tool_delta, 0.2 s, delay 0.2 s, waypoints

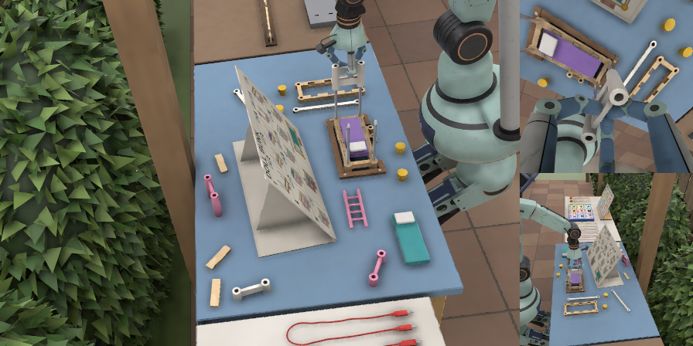R 141 973 1318, -1 100 5, -9 -5 99, 4, tips 0 -15 132, 5 5 132, -7 5 131. Base. Camera 1164, -7 71 70, 100 10 0

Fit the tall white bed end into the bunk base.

R500497556500500500497t500510494i489492490m510493491 B499500500
